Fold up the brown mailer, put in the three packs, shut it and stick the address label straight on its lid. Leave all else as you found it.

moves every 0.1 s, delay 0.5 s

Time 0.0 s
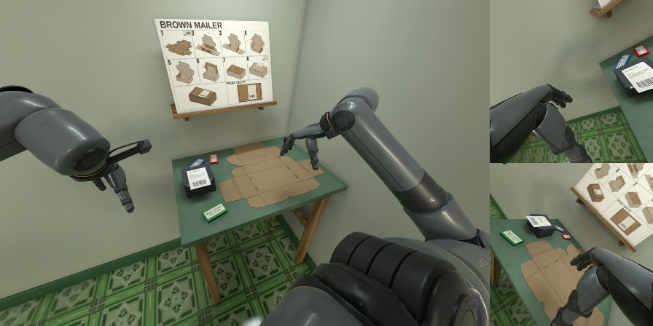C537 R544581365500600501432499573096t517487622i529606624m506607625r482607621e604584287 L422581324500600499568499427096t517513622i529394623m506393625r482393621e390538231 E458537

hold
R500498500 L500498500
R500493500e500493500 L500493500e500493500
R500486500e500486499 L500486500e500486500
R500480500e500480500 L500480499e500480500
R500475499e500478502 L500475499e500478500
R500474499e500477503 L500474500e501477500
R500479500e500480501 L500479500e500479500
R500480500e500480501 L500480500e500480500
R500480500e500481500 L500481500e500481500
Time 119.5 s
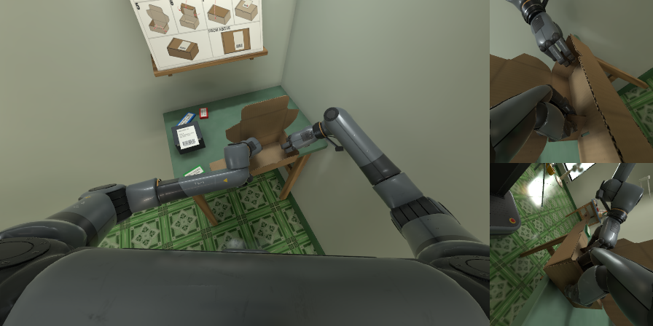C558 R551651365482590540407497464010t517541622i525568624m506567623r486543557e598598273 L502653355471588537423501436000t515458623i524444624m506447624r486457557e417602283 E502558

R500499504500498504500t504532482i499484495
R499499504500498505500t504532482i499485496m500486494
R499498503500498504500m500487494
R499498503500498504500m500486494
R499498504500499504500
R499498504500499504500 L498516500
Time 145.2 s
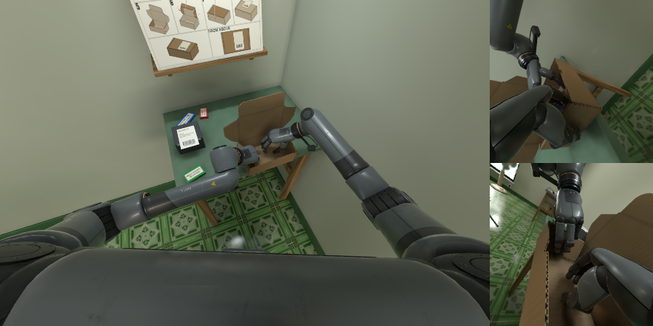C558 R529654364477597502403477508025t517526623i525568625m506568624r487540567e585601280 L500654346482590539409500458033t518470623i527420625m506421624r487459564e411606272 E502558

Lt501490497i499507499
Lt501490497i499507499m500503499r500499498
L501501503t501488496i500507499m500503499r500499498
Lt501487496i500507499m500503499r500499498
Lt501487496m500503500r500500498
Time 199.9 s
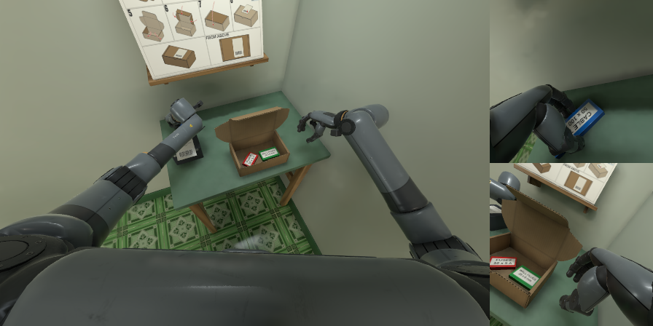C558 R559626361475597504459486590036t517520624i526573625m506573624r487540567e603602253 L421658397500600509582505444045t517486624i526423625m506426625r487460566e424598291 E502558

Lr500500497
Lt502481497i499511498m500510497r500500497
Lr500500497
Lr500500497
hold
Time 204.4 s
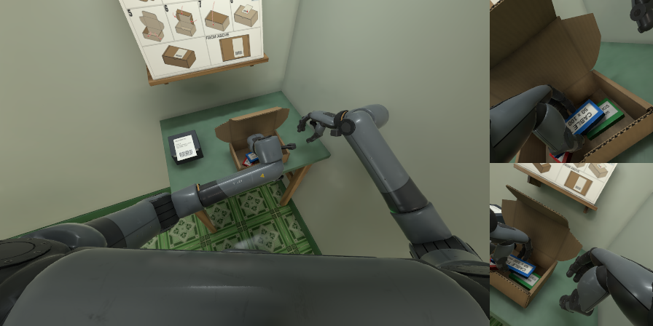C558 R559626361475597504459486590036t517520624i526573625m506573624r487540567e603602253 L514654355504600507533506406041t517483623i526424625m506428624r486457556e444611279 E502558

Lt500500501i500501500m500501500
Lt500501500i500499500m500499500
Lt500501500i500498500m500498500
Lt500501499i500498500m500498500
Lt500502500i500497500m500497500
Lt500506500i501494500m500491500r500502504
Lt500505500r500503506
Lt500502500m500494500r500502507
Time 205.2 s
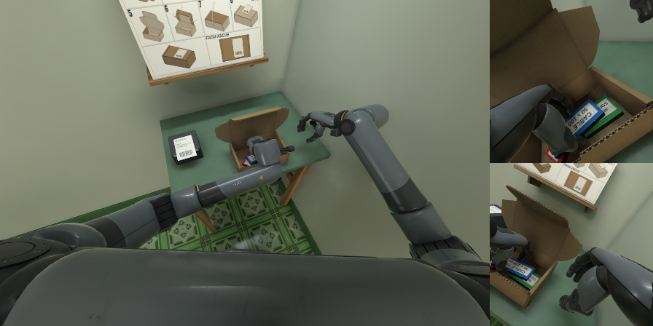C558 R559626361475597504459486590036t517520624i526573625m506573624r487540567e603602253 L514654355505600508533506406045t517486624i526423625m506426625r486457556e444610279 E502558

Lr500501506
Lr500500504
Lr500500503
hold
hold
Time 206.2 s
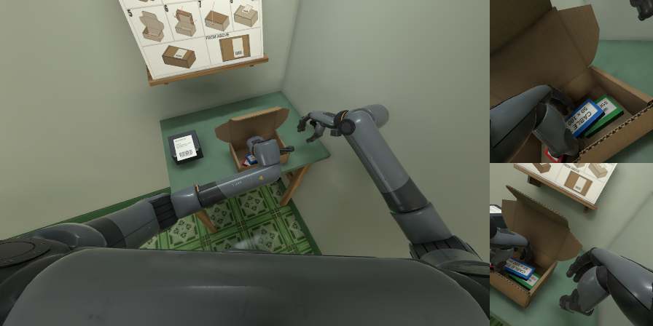C558 R559626361475597504459486590036t517520624i526573625m506573624r487540567e603602253 L514654355505600508533506406058t517491623i527416625m506416625r487460567e444610279 E502558

L463476479504501497500e462506481
L456480478505501496500e456505474
L454482477505501495500e454502470
L453482478505501496500
L457484479504501496500
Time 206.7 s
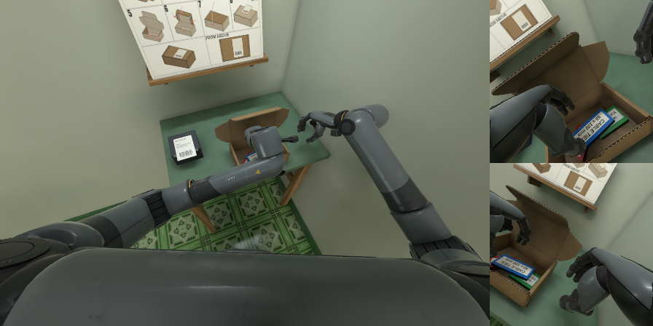C558 R558626361475597504459486590036t517520624i526573625m506573624r487540567e603602253 L509632349507599510532507405058t517491623i527416625m506416625r487460567e436610280 E502558

L474490487503501498500
L491497496
L500500500
hold
hold
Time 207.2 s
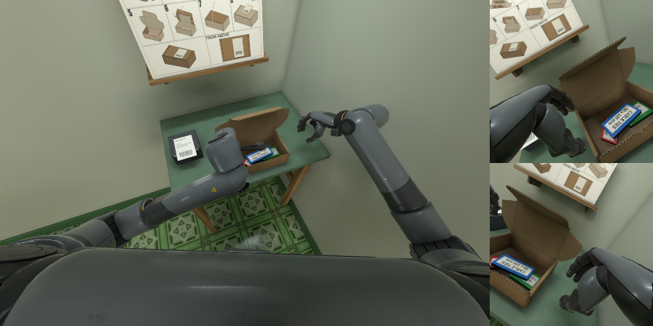C558 R559625361475597504459486590036t517520624i526573625m506573624r487540567e603602253 L486622337515597519530513406058t517491623i527416625m506416625r487460567e412610263 E502558

hold
L499500499
L499501500
hold
hold
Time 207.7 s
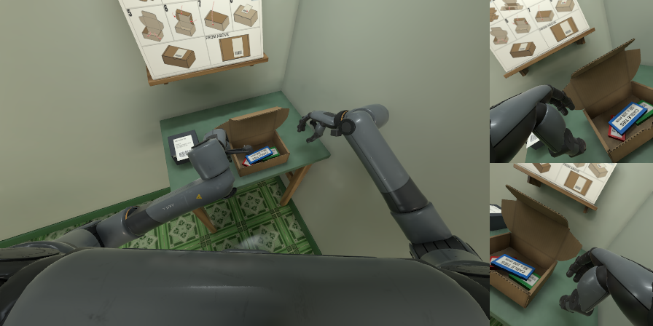C558 R558626361475597504459486590036t517520624i526573625m506573624r487540567e603602253 L483621336515597520530515406058t517491623i527416625m506416625r487460567e410609261 E502558

hold
B496500500
B484500500
B470500500
B465500500
B473500500
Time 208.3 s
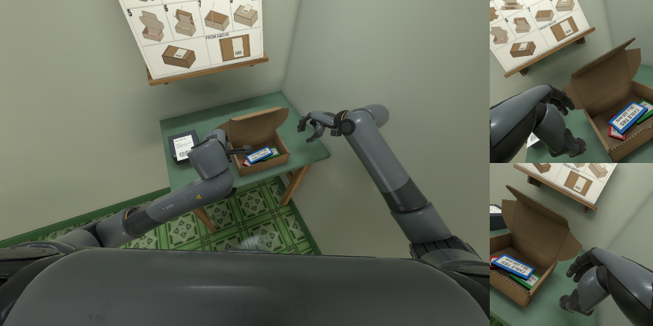C558 R559626361475597504459486590036t517520624i526573625m506573624r487540567e603602253 L483621336515597520530515406058t517491623i527416625m506416625r487460567e410609261 E502558

B487500501
hold
hold
hold
hold
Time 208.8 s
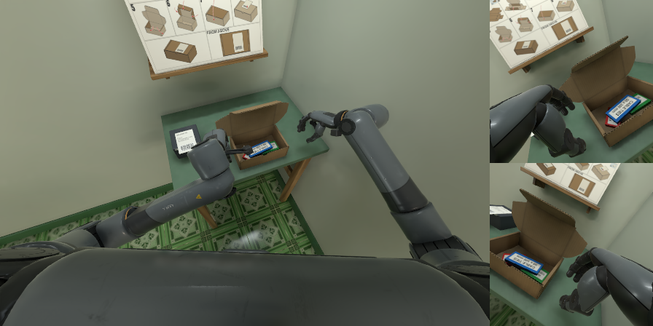C558 R559625362475597505459485590036t517520624i526573625m506573624r487540567e603602256 L483621337515597521530515406058t517491623i527416625m506416625r487460567e410610263 E502558

hold
hold
hold
hold
hold
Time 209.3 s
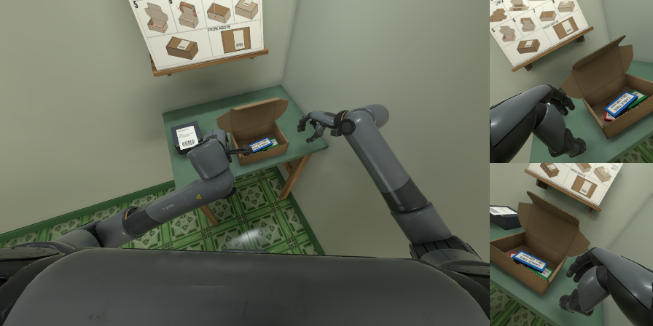C558 R558626361475597504459486590036t517520624i526573625m506573624r487540567e603602252 L483622336515597520530514406058t517491623i527416625m506416625r487460567e410609260 E502558

R495485513496502504500 L496489511501498493500t500496500i500504500m500503500
R490471528492504508500 L493479524501496485500t500490500i499509500m500509500
R488466536491505509500 L491476531500496482500t500497500i500501500m500501500
R487468536491505509500 L491477532500496483500t500492499i500503500m500504499r500500498
R488468535491505509500 L491476530501495484500t500498500i500504500m500504500r500500501
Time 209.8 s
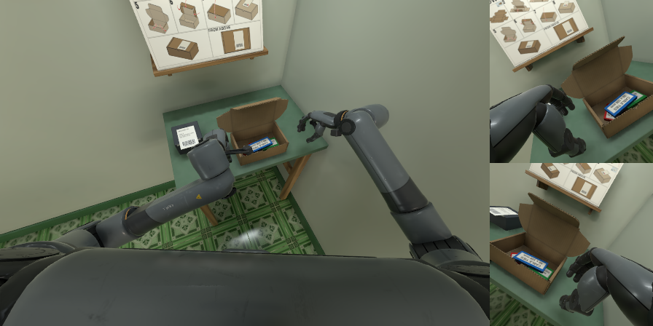C558 R559626361475597504459486590036t517520624i526573625m506573624r487540567e603602253 L483621336515597520530514406058t517491623i527416625m506416625r487460567e410609260 E502558

R488470534492505508500 L492478529502495485500t500497500r500500501e504499508
R486481536494504506500 L490486534501497488500t500501500i500501500m500500501r500500501e502496512
R483493539496502504500 L488496539501498493500t500492499i500503499m500503499r500500499
R483506535 L489507537501499497500t500499500i500502500m500502500r500500499
R485515527 L493515530t500497500i500502500m500503499
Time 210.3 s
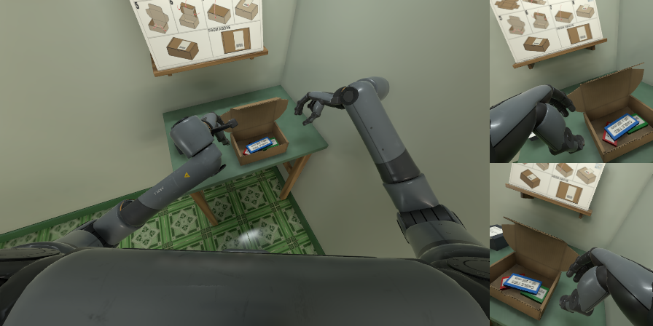C558 R553610376461592493468494594036t517520624i526573625m506573624r487540567e597595276 L480610350539589522539506408044t517482623i526422625m506422624r487460566e412610262 E502558

R490522514 L498522517t501492499i500505500m500506499r500500498
R494526504 L503526507t500501500i500500501m500500501r500500501
R496530499 L505529502m500498501
R496528499 L504527502i500498500
R497518500 L502518502t500502501
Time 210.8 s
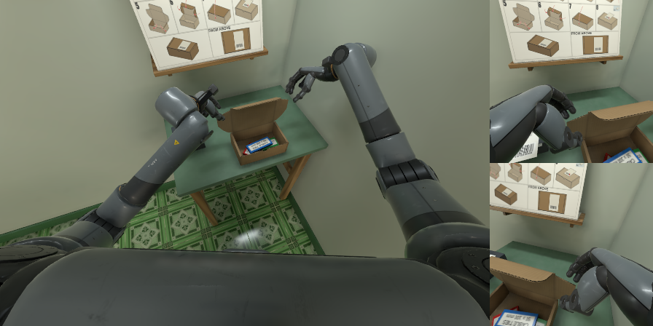C558 R544605395453587486472500596036t517520624i526573625m506573624r487540567e586586293 L476608369551582525544500410035t517478623i526427624m506427624r487460566e414608268 E502558

hold
hold
R501500499
hold
hold
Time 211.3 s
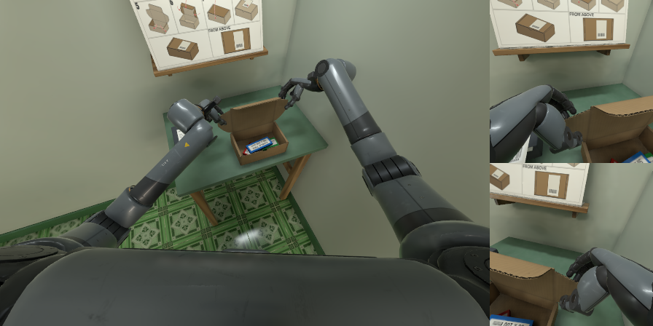C558 R541619398453587487472500596036t517520624i526573625m506573624r487540567e582589293 L476621373551582525544501410035t517479623i526427625m506427625r487460567e416610266 E502558

R500500501
R500500501
R500500500
hold
hold
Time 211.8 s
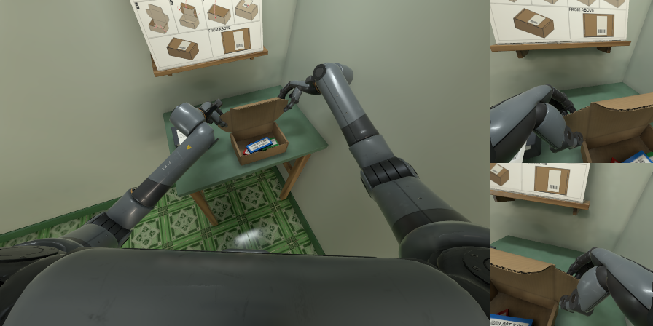C558 R541620398453587487472499596036t517520624i526573625m506573624r487540567e582589293 L477622373551582526544501410036t517479624i526427625m506427625r487460567e416611266 E502558

Rt500506500i499494500m500495500 Lt500494500i500505500m500506500
hold
Rt500505500i499494500m500495500 Lt500494500i500505500m500506500
Rt500505500i499494500m500495500 Lt500495500i500505500m500506500
Rt500504500i499494500m500495500 Lt500496500i500505500m500506500
Rt500505500i499494500m500495500 Lt500495500i500505500m500506500
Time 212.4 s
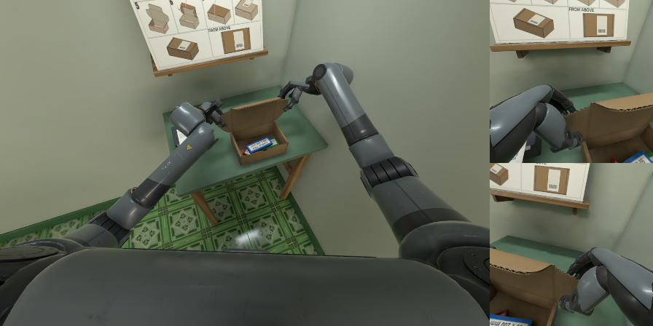C558 R541620398453587487472499596033t517522624i526571625m506572624r487540567e582589293 L477622373551582526544501410033t517478624i526428625m506428625r487460567e416611266 E502558

Rt500505500i499494500m500495500 Lt500495500i500505500m500506500
Rt500505500i499493500m500495500 Lt500495500i500505500m500506500
Rt500505500i499493500m500495500 Lt500495500i499505500m500506499
Rt500505500i499494499m500495500 Lt500495500i499505500m500507499
Rt500505500m500495500 Lt500495500i499506500
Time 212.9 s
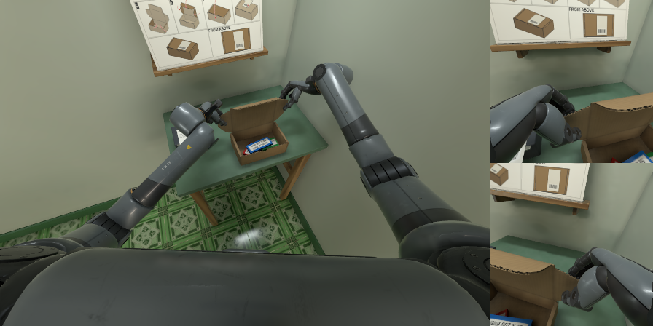C558 R541620398453587487472499596016t517530624i525561625m506563624r487540567e582589293 L477622373551582526544501410015t517469624i525437625m506438625r487460567e416611266 E502558

Rt500506500m500495500 Lt500499500i499506500m500500499
Rt500503499i500497499m500499499 Lt501493497i500502498m500503498r500500499
Rt501509497i500494498m500497498r500500498 Lt501488495i500503497m500506497r500500497
Rt502514494i499491496m500495496r500500497 Lt502483494i500505497m500508497
Rt502516494i499490497m500493497r500500497 Lt502485495m500508496r500500497
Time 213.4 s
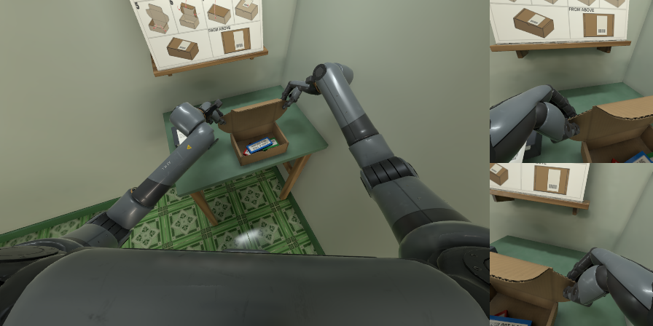C558 R541620398453587487472499596001t517536624i524553625m506556625r487540567e582589293 L477622373551582526544501410001t517463624i524445625m506446625r487460567e416611266 E502558

Rt502516494i499490496m500493497r500500497 Lr500500497
Rr500500497 Lr500500497
Rr500500497 Lr500500497
Rr500500497
Lr500499497
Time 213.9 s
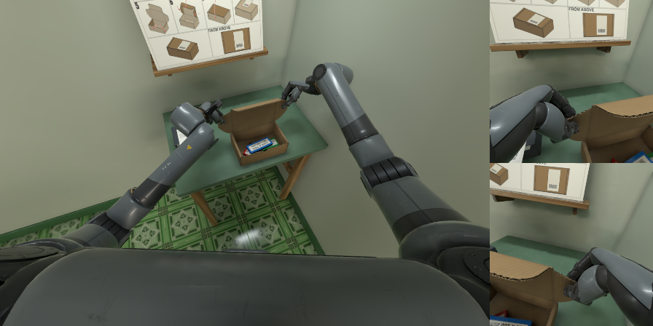C558 R541620398453587487472499596000t517539623i524552625m506554624r487540564e582589293 L477622373551582526544501410000t517461623i524446624m506446625r487460563e416611266 E502558

Rr500501497
hold
Lr500499498
Rm500494497r500501499
hold
R501500498500505500500 L500500498500496500500
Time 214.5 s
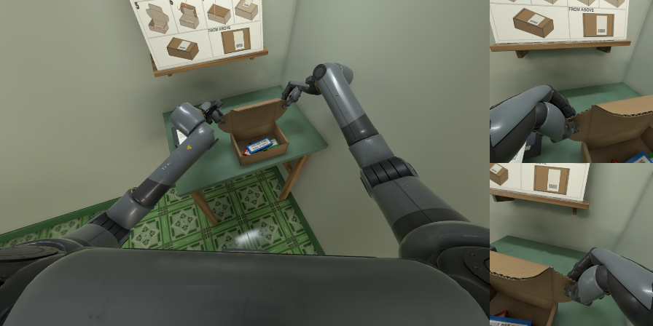C558 R541620398453587487472499596000t517538623i524552625m506554624r487541559e582589293 L477622373551582526544501410000t517461623i524446624m506446624r487459558e416611266 E502558

R502500496500512500500 L502500496500488499500e510505498
R502500493500517501500 L503500493500483499500
R502500492500518501500 L504500492499481500500
R501500492500518502500 L505500493499481500500
R500500493500518502500 L505500495500482500500
R499500492500518503500 L506500495500482500500m500510495r500499500
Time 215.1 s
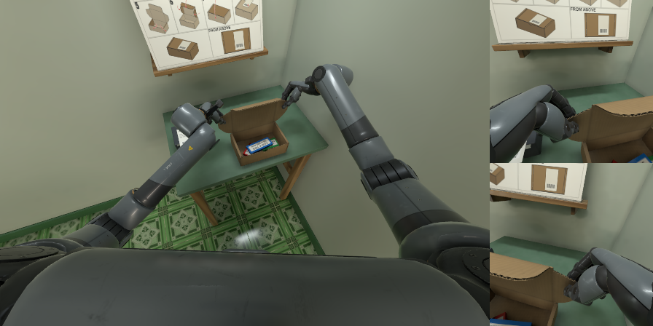C558 R541620397452587493484500599000t517538623i524552625m506554624r486542557e583592290 L477622372548582531554501416000t517461623i524446624m506446625r487458556e418612265 E502558

R498500491501518503500 L507501494500482500500
R496501490501518504500 L510501494500482500500e520501509
R494501488501517505500 L513501494500483500500e515497515
R491502485502514505500t505515495m500490496r500501500 L517502494501485500500e512495516
R487504481503511504500 L521504493502489500500e510494514
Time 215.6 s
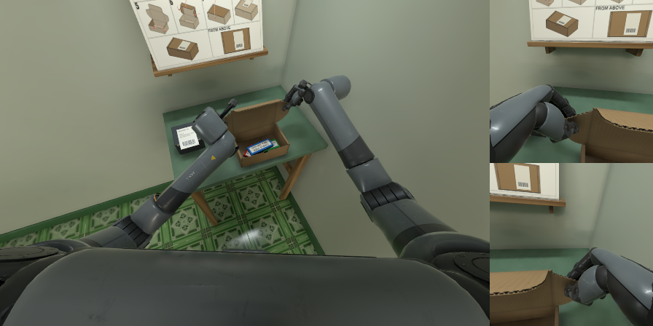C558 R542620394449586508515499599000t515539623i524552625m506556625r486542557e584601280 L479622370536582544577501436000t516461623i524447624m506444625r486458556e430616265 E502558

R486506478505507503500 L524507491504493501500e508496509
R485510476506503503500 L525510489506497502500m500505498e508500502
R488514477508500504500m500496498 L524514487508500503500
R493519479510499505500 L521519485509502503500t498488495
R497524481511498505500 L517524486510504503500t498487495
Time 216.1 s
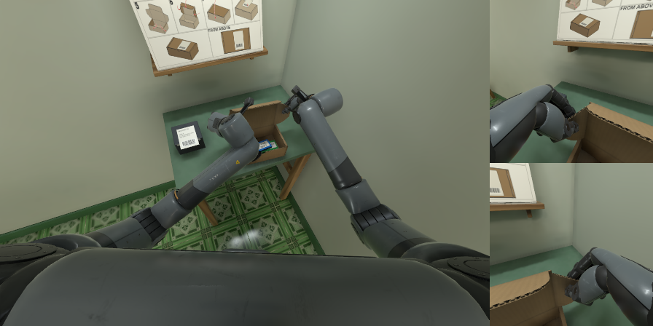C558 R541620388448581527543497590000t516540623i524553625m506555624r486543557e578611269 L484622366521581555592503462000t518460623i524443625m506448623r486457556e438614271 E502558

R498528483510497505500t499515494m500496498 L514528487510504503500
R498532486509497505500 L512531489509504504500
R499537488509498505500 L511534490509504504500
R499536490506498503500 L509531492507504503500
R497524493 L506519496
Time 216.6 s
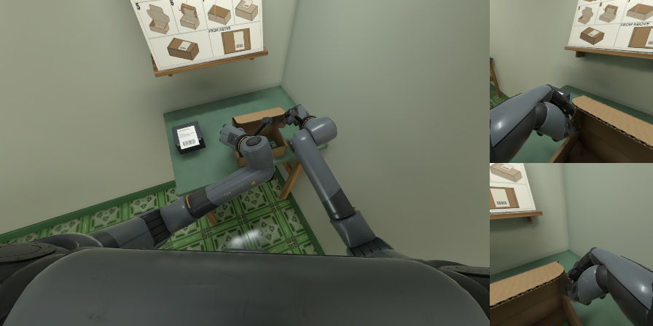C558 R540625377445571544548484586000t520539624i525559627m506552624r486543557e575618250 L492627359511570570594515469002t521459623i525435627m506447624r486457556e439616269 E502558

Lt499495498
Lt499494498i499510497m500502499
Li499510496
Rt497510496m500501500 Lt500493497i499511496m500503499
Rt498508497i499484496m500502501
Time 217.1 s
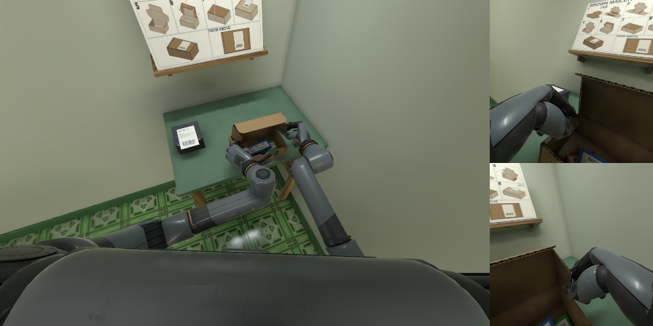C558 R540634372440558555548472583000t522544622i525563627m506555625r486543557e570621237 L495638354510559580592526470000t519452621i524442625m506452622r486457556e438617265 E502558

R498512499t499502499i500494499m500501500 L500501502t499500499i500505498m500497500r500501502
R498513499497499500500t500499500i500499500 Lt498512502i500496499m500487502r500503506
R498511500497498500500t500498500i500500499m500501500 L500501502t498520503i501489500m500484502r500501506
R498507500t500497500i500500499m500502500 L500501502t498519503i501489500m500484502r500501506
R499503500t499493501i500504499m500507501r500499502 Li501493500r500500505
R499503499t497486502i501505499m500513502r500499505 L499500500t500505500r500501504
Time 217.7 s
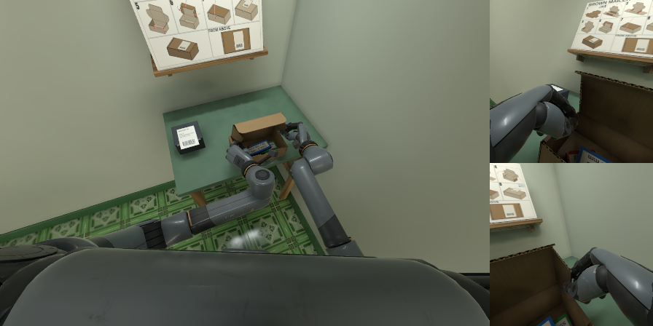C558 R540634372440558554548473583000t522545622i525565628m506550622r486543557e570621237 L495639354511559580592525469000t519453621i524443625m506452622r486457556e437617265 E502558

R499502500499499500500t497485501i500505498m500515502r500499505 L499501500
R501501499t497490501i500502498r500499505 L499500500m500499500
R505495496499500500500t498495501i500500499r500499504 L499493494499500500500
R510488492498500500500t498498500r500499504 L498486488498500500500
R512483490498500499500t499499500i500499500r500499503 L497483484
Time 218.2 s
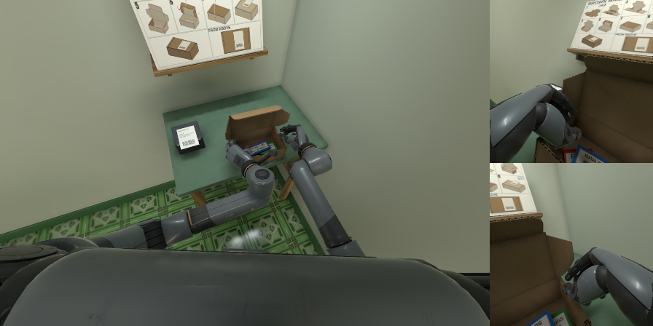C558 R540638371439560552547475585005t521539622i525567627m506555623r487543558e571620237 L495639354511560580592525469024t517473624i525432625m506433624r487460566e437617264 E502558

R512482490498500499500m500501500e521494495 L496483484498500499500
R512483491 L496484485
R511484492499500500500 L497485487499500500500e500503487
R507490495499500500500 L499490492499500500500e503503489
hold
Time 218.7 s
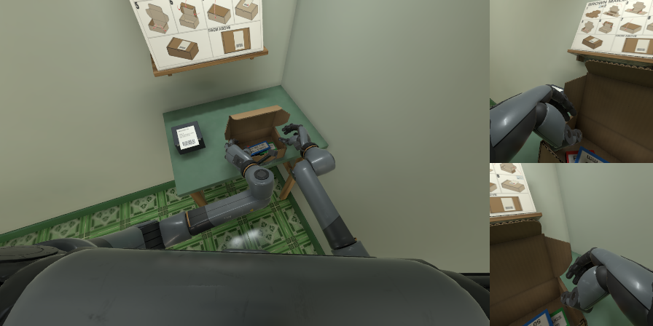C558 R542635369439561550547477586025t517526624i526569625m506567624r487541566e577619235 L495635351511561578591525468026t517474624i525432624m506432624r487460567e436618262 E502558

hold
hold
hold
hold
hold
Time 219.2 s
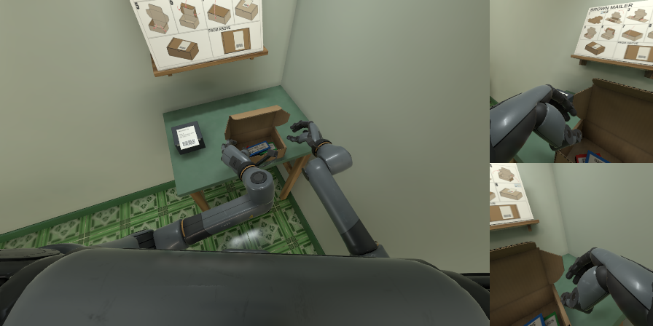C558 R547628365439563548547479586026t517526624i525568625m506568624r487540567e584617233 L493628345512563577592523467026t517474624i525432624m506432624r487460567e435619258 E502558

L501499500
hold
L500500500
hold
hold
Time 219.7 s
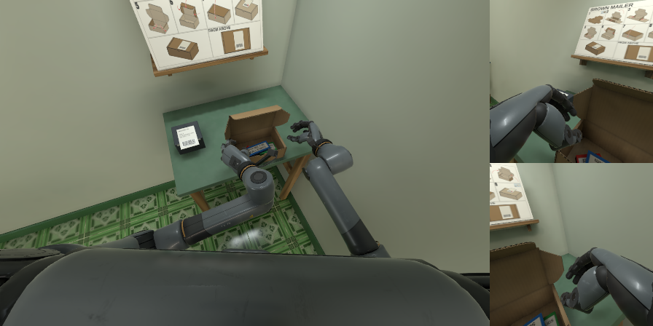C558 R547628365439563548546479586026t517526624i525568625m506568624r487540567e584617233 L493628345512563577592523467026t517474624i525432624m506432624r487460567e435619258 E502558

R500484513494497496500t500494500i500505500m500505500 L488487507494502498500t500506500i501494500m500494500
R500470525489494493500m500506500 L476474514488504496500
R500466530488493492500 L473471517487504495500
R499471528488494493500i500502500 L475476517488504496500e493496510
R496479522490495494500 L481484516490503497500e496496512
R494489517493496495500 L488492514492502498500
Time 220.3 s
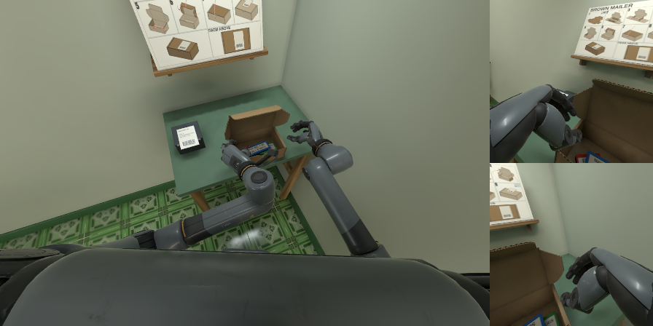C558 R547626367440566545545481587028t517524624i526570625m506569624r487540567e587615238 L492626346513565575592521466029t517476624i526430624m506430624r487460567e434619258 E502558

R492501513496497497500 L495503513495501499500
R490511509 L500512514498501499500
R488519506 L503518514
R487519505500500500500 L505519512500500500500
R492512503 L504512507
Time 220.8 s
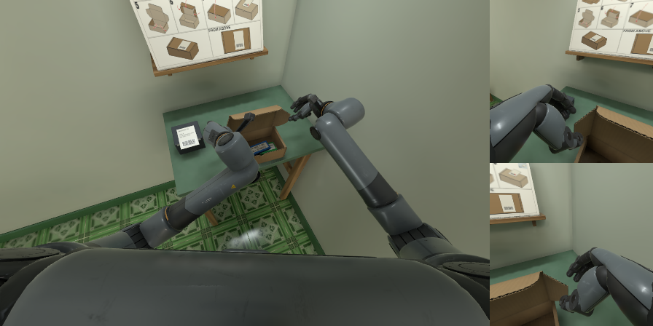C558 R546613379445579525534494594038t517520624i526574625m506574624r487540567e597604263 L481616354523578558590506457038t517480624i526426624m506426624r487460567e431617262 E502558

hold
hold
hold
hold
hold
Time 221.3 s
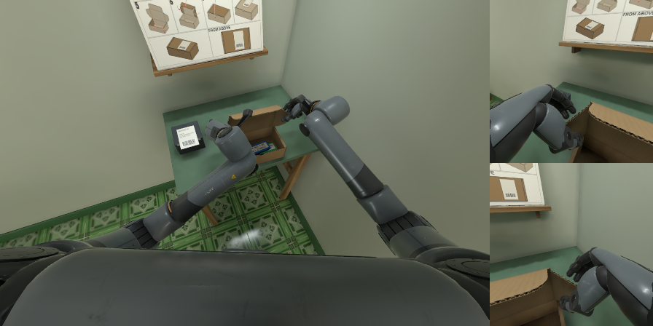C558 R540621383445581523532495595038t517520624i526574625m506574624r487540567e592605266 L482624360524579556590504456038t517480624i526426624m506426624r487460567e433617263 E502558

hold
R500500500 L499500500
hold
L500500500
hold
hold
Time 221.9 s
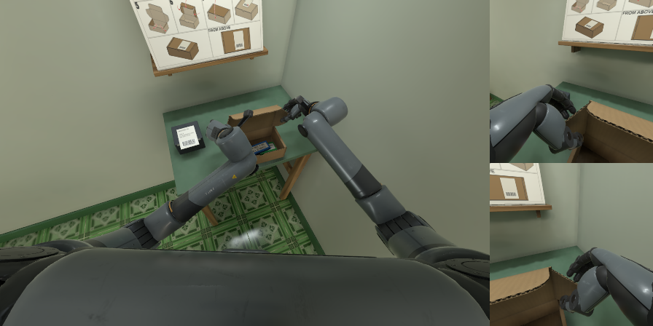C558 R540621383445580523532495594038t517520624i526574625m506574624r487540567e592605266 L482623360524579556590504456038t517480624i526426624m506426624r487460567e433617264 E502558

Rt500506500i499494500m500496500 Lt500494500i500504500m500505500
hold
Rt500505500i499494500m500496500 Lt500494500i500504500m500505500
Rt500504500i499494500m500496500 L500500499t500496500i500504500m500505500
Rt500504500i499494500m500496500 Lt500496500i500504500m500505500
Rt500504500i499494500m500496500 Lt500496500i500504500m500505500
Rt500504500i499494500m500496500 L499500499500499500500t500496500i500504500m500505500
Rt500504500i499494500m500496500 Lt500496500i500504500m500505500
Rt500505500i499493499m500495500 Lt500496500i500505500m500505500
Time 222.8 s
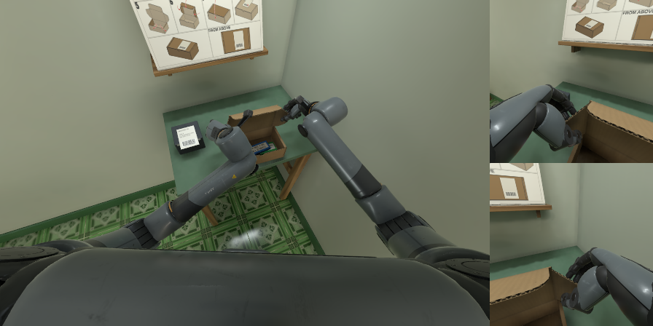C558 R540621383445580523532495594026t517526624i525567625m506570624r487540567e592605266 L482624360524579556590504456026t517474624i526430624m506431624r487460567e433617264 E502558

Rt500505500i499493499m500495500 Lt500496500i500505500m500505500
R499500499t500505500m500495500 L500500499t500496500i500505500m500505500
Rt500505500m500495500 Lt500496500i500505500m500505500
Ri500501500m500495500 Lt500495500i500505500m500505500
R499500499500501500500t500500499m500495500 Lt500495500i500505500m500504500
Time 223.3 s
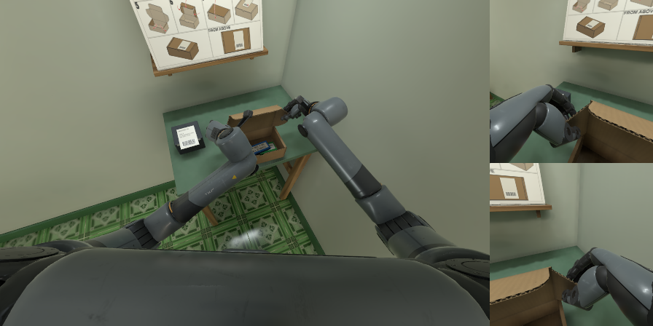C558 R540621383445580523532495594010t517533624i524556625m506562624r487540567e592605266 L482624360523579557590504457012t517467624i525438625m506440625r487460567e433617263 E502558

R497501495500506501500m500495500 L503500499500499500500t500499499i500501499m500501499
R495501491500511502500t501507498i500496499m500499499 L507500499500498500500t501493497i500503498m500503498r500500499
R491501488500511501500t501514497i499493498m500498498r500500497 L510501499501497500500t501487495i500506497m500505497r500500497
R488502486501509501500t502518494i499490496m500496496 L511501499t502485494i499509497m500507496e507499505
R485504485502506501500t502515495m500495497r500500497 L514502498502499500500t501486495m500506497r500500497e506499505
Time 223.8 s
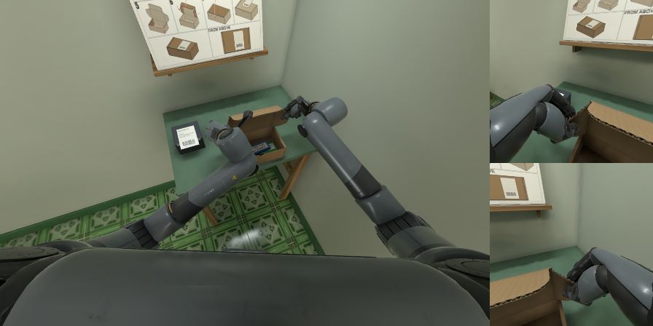C558 R540621383445580523533495594001t517537624i524555625m506555625r487540567e592606266 L482624360523579557590504457001t517463624i524444625m506446625r487460567e433617263 E502558

R483504486503502502500t501514495r500500497 L515503498503500501500r500500497
R485504490m500497499r500500497 L512503499r500500497
Rt500515494m500495498r500500497 L510502501t498487495r500500497
hold
Rr500501497 Lt499486495r500499497
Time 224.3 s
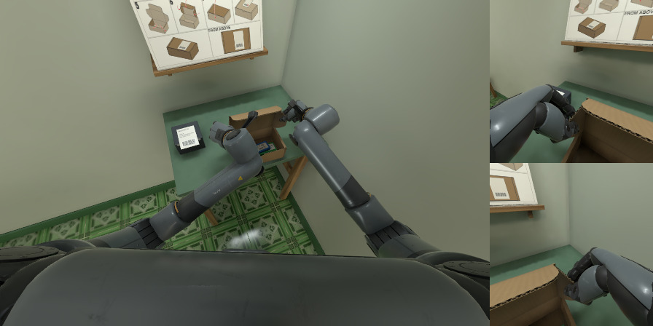C558 R537622377449579534549494587000t518540623i525559626m506553623r487540564e585612259 L486624359520578559592506462000t518461623i525441625m506448624r487460564e436617265 E502558

hold
Rt499510496i499487496m500496498 Lt499490496i499510497m500505497
R490503498500497501500t499503499i500496499m500499499r500499501 Lt499497499i500504499m500502499r500501501
Rt500499500i500501500m500501500r500499502 L507502502501504498500t499501500i500500499m500499500r500501502
R491503498500497502500t499498500m500501500 L506502501t499502500i500500499m500499500
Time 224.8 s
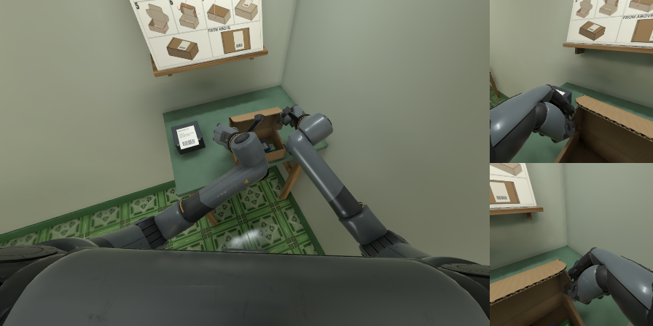C558 R536622375449578537551492585000t520541623i525562627m506554624r487541559e583614257 L487624358517577561593508464001t520460623i525438626m506447624r487459559e438617266 E502558

R493503498t499498500i500499499m500502500e503499499 L504501501501503499500t499502500i500502499m500498500
R496502498501498501500t499498500i500498499m500502500 L503500500501503500500t499502500i500503500m500497500
R497502498t499494500i500499498m500506500r500500501 L503500500501503500500t498506500i500501499m500493500r500500501
R496502498501499501500t497487500i500502498m500511501r500500504 L503500500t497513500i500499498m500488500r500500504
Rt497488500i500500497r500500505 L503500500501502500500t496513499i500500497r500500505
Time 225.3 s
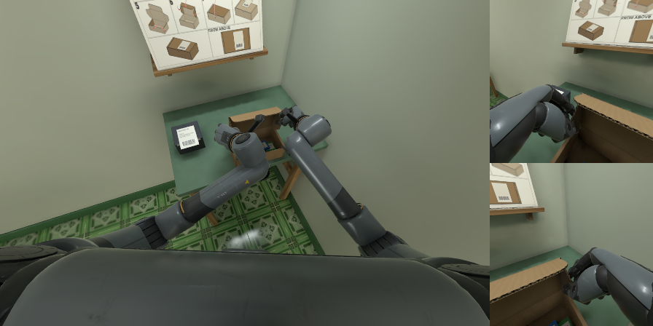C558 R534622374448577537551492586005t521539623i525568627m506555624r487540560e583614256 L489625358519577561592507462007t521462623i525432626m506446625r487460560e438617265 E502558

R498501499501499501500t498493500i500497497r500500504 L502500499t497508500i500502498r500500504
R498501498i500495498m500502500r500500503 L501500499501501500500t499501500r500500503
Ri500494499 Li500505499m500499500
Rm500501500 L502500500501501500500t500498500
Ri499494499 Li499506499
